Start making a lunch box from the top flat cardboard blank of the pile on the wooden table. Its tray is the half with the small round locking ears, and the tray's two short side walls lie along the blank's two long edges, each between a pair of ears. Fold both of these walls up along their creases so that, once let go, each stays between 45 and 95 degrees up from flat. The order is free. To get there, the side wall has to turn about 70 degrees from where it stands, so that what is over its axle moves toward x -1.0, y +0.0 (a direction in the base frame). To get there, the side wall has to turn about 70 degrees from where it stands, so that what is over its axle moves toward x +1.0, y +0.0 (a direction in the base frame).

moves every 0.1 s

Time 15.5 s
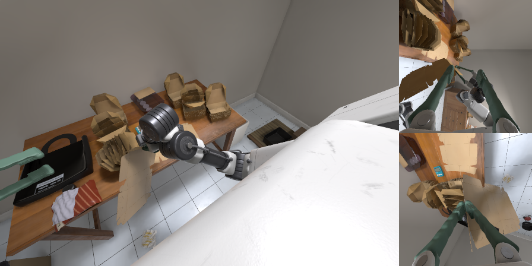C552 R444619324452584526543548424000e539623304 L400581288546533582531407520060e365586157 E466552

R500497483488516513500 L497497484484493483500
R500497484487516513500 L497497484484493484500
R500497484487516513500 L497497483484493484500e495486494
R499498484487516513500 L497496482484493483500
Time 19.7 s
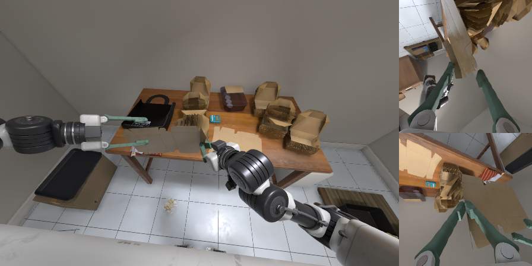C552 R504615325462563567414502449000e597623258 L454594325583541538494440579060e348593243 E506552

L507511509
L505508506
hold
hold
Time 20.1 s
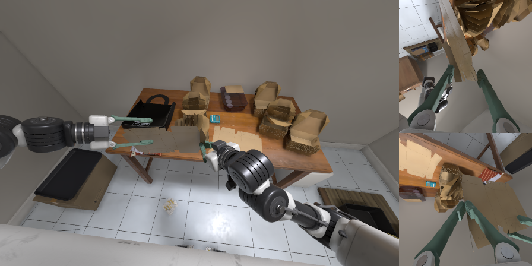C552 R504615325462563567414502449000e597623258 L456597327583541538494439579060e351596245 E506552

hold
L500500501500500500460
L500501501500500500460
L500503498500500500460
L500504494501500500500
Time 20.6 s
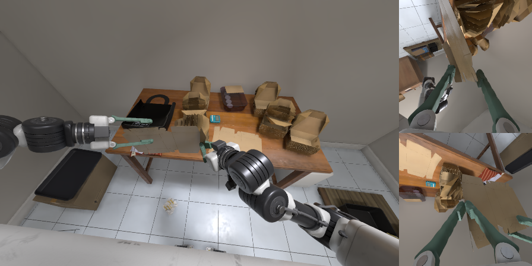C552 R504615325462563567414502449000e597623258 L456597327583541538494439579049e351596245 E506552

L501504492505499500460
L501503493510499500465
L500503495516500501500
L500503496520500502500
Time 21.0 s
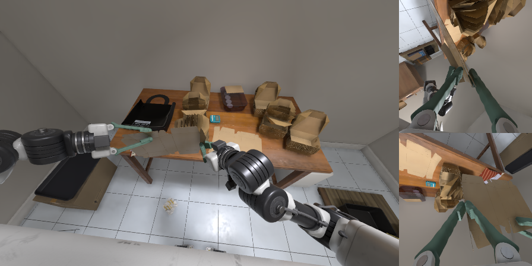C552 R504615325462563567414502449000e597623258 L456599325583537543494431572014e354602235 E506552

L500504497521500501500
L500504498522500501500
L500504498522499501500
L500504498522499501500
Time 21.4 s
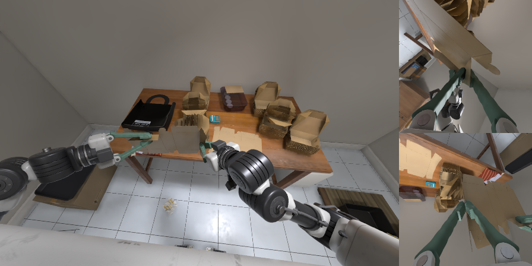C552 R504615325462563567414502449000e597623258 L456601323582521554496409542000e365611218 E506552

L500504499522499502500
L501504499522500502500
L500505499522500501500e527513478
L500505499521500501500e525511483
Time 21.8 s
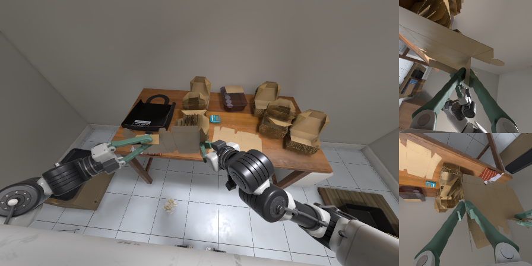C552 R504615325462563567414502449000e597623258 L456603322581504558498401510000e377617206 E506552

L500503500517499501500e517507489
L500502500512499501500
L500502500506500501500
hold
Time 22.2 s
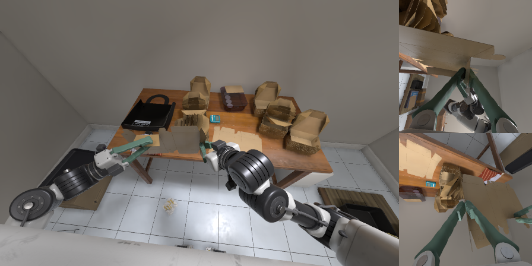C552 R504615324462563567414502449000e597623258 L456603322581494559499400491000e382619203 E506552

L500500500500500500500
hold
L500500500500500500540
L499500498500500500540
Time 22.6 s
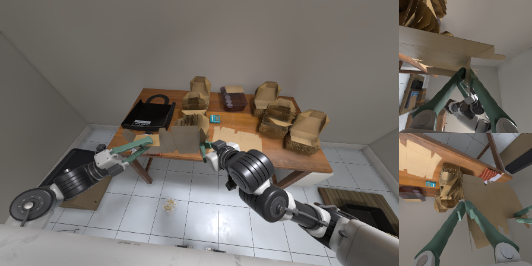C552 R504615324462563567414502449000e597623258 L456603322581494558499400491000e382619203 E506552

L498501495500500500540
L494501487500500500540
L490504479501500500540
L488513473506500500527
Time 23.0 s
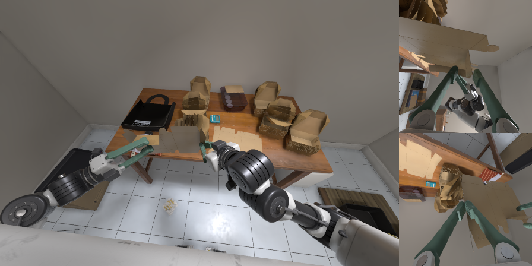C552 R504615324462563567414502449000e597623258 L454604317581494559500400490045e381616197 E506552

L488523473512500501500
L492532482518500501500
L497538492522500501500
L500540500523500501500
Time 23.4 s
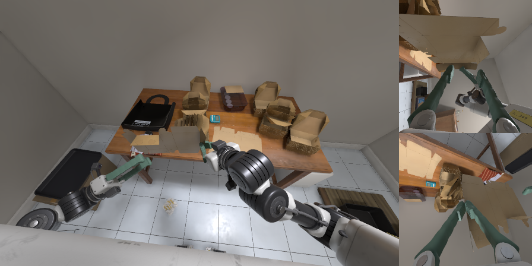C552 R504615325462563567414502449000e597622258 L450618309581480556501406466060e383614190 E506552

L501540503523500502500
L502540505523500502500
L502539507523500502500
L501536509522500502500
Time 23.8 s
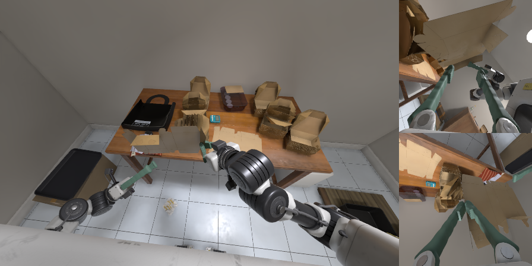C552 R504615325462563567414502449000e597622258 L451635310581463546503424435060e379619209 E506552

L500534510520500502500
L500530511518500503500
L500526512515499503500
L500524512514499502500
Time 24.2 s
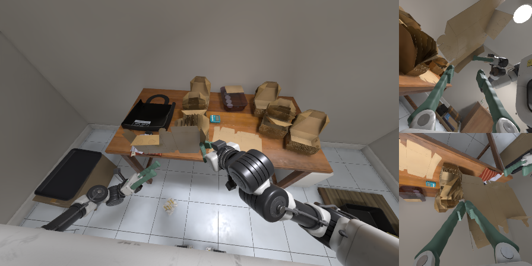C552 R504615324462563567414502449000e597622258 L451648315582454535505446416060e375620235 E506552

L500518517513500502500
L499506529511500502500
L502495533507500501500e511495539
L507485526
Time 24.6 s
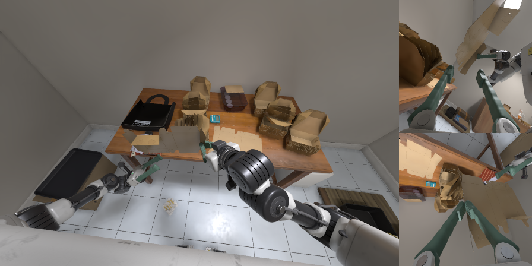C552 R504615325462563567414502449000e597623258 L450652326582450527506461408060e380619256 E506552

L510479517
L510479511500500501500
L509482508
L507488506
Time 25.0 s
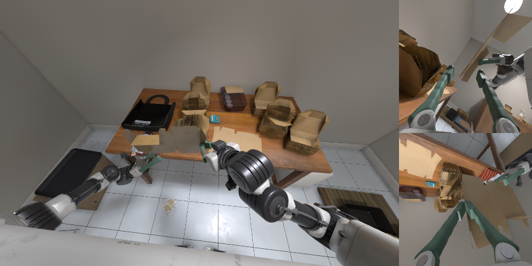C552 R504615325462563567414502449000e597623258 L455643333583450526506462408060e379619256 E506552

L505492504
hold
hold
hold
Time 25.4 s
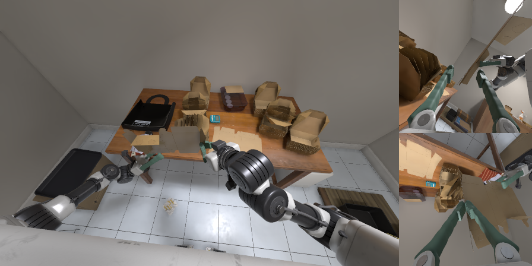C552 R504615325462563567414502449000e597623258 L456641334583450526506461408060e379619255 E506552

hold
L500500499500501500460
L500500496500502500460
L500500493499501500460
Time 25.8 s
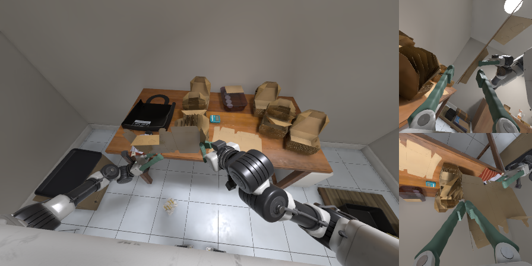C552 R504615325462563567414502449000e597623257 L456641332583450525505461408055e379619255 E506552

L500499492
L501498491495500499460
L501497493490500499464
L501498494484500499500
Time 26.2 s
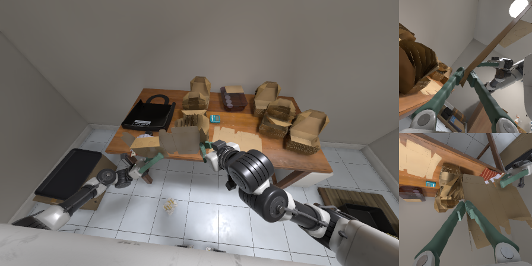C552 R504616325462563567414502449000e597623257 L456640329583453531504451413001e378620247 E506552

L500497496480500499500
L499497496479500499500e512511457
L499497496479500498500
L500497496478500498500
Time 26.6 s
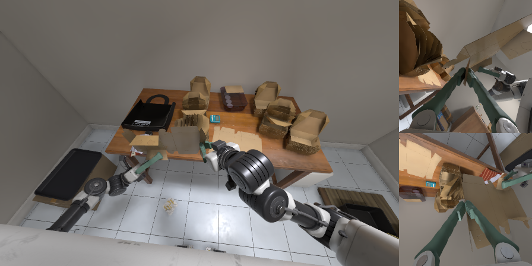C552 R504615325462563567414502449000e597623258 L456639327582464544503425433000e383624228 E506552

L500497497478500499500
L499497498479500499500
L499496498479500498500
L500496498478500498500
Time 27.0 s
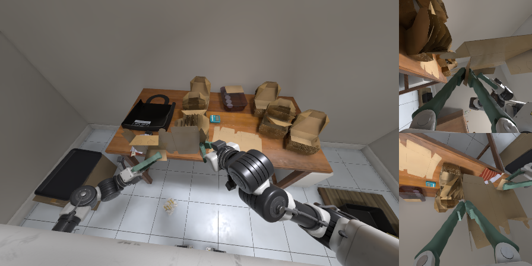C552 R504615325462563567414502449000e597623258 L456637326582479554501408462000e388625214 E506552

L500496498479500498500
L500496499484500499500
L500498500488501499500
L500499500
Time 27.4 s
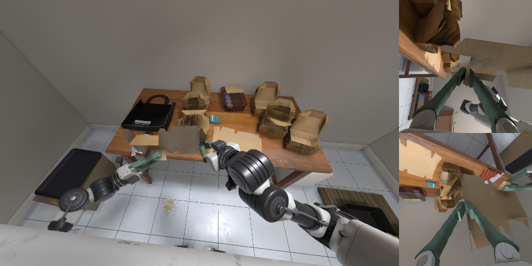C552 R504615325462563567414502449000e597623258 L456636326582490557500401483000e389624208 E506552

L500500500498500500500
Le504501499
hold
hold
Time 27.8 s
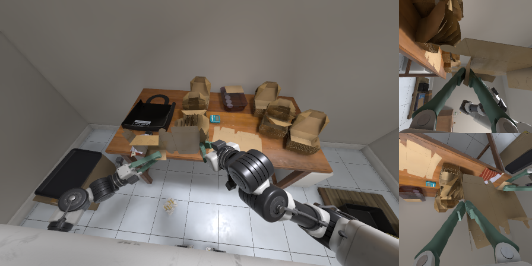C552 R504615325462563567414502449000e597623258 L456636326582491557500401485000e390625208 E506552

L499500498500500500540
L497501494500500500540
L493502486500500500540
L488503476500500500540
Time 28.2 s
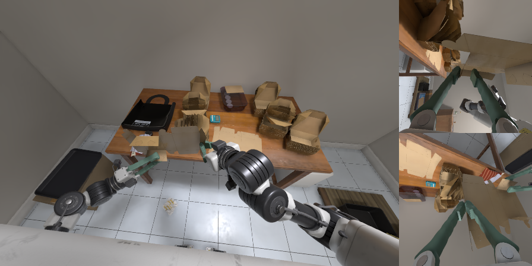C552 R504615325462563567414502449000e597623257 L454637321582491557500401485035e389623205 E506552

R502499500500499498500 L481505467500500500533
R505499502501496496500 L475506461
R508499504502493492500 L472506459e487480470
R511499505504491488500 L471506461e487480474
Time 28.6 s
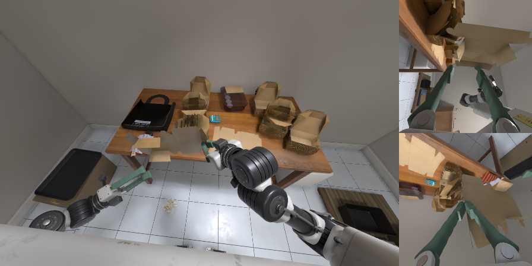C552 R506615326462565566419511442000e592626253 L443639304581491557500401485060e384615191 E506552

R517497509505488484500 L474505469e488482481
R519498510504486483500 L480504477
R520498510505485482500 L485503483
R520498510505485481500 L489502488
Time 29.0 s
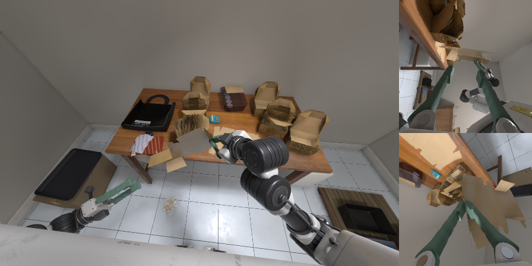C552 R515614329465570562440535428000e587628251 L435641294581491557500401485060e379608184 E506552

R520497510505485481500 L495501494
R521497511505485481500
R521498511505485481500 L501500500
R520497511505485481500
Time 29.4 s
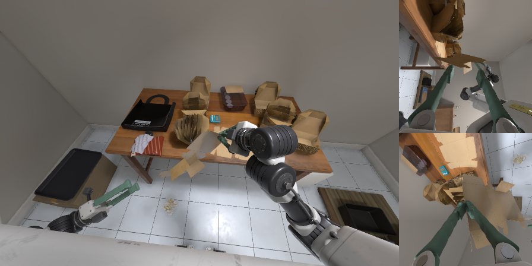C552 R524613334472574561471554421000e586627254 L434641293581491557500401485060e378607183 E506552

R520497512505485482500e505495510
R520497513505485482500
R521497514505485481500
R521498515505485481500
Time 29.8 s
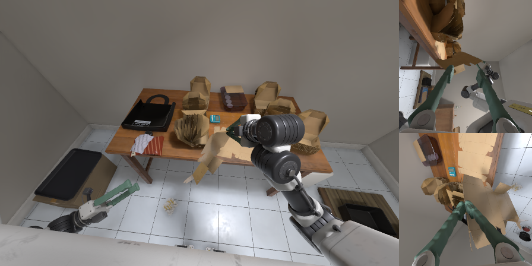C552 R533611340479577561507563423000e588624259 L434641293582491557500401485060e378607183 E506552

R521498516505485482500
R521497516505485482500
R521497518505484481500
R521497519505484481500
